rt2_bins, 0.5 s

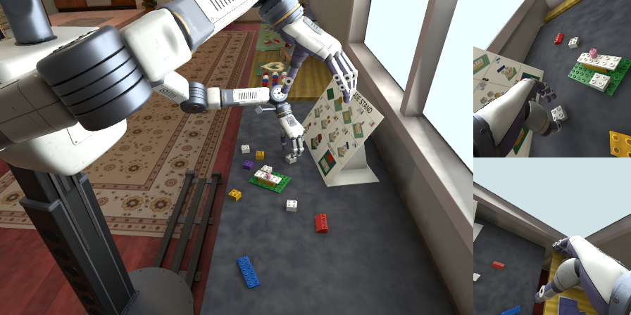R 620 76 491, 0 0 -100, 100 0 0, 96, tips 15 -12 123, 21 106 124, 4 106 125, -13 107 122, -28 104 102. L 512 511 52, 0 0 -100, -75 66 0, 47, tips 15 -16 124, 24 -78 125, 6 -78 125, -10 -40 65, -22 -39 59. Base. Camera 663 -511 734, -28 77 -57, 95 31 -6

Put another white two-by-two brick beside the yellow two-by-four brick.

0 128 128 128 128 128 128 0 128 128 128 128 128 128 128 128 128 128 128 128 128 128 128 131 132 124 128 128 127 131 128 128 128 128 128 128 128 128 128 128 128 128 128 128 128 128 128 128
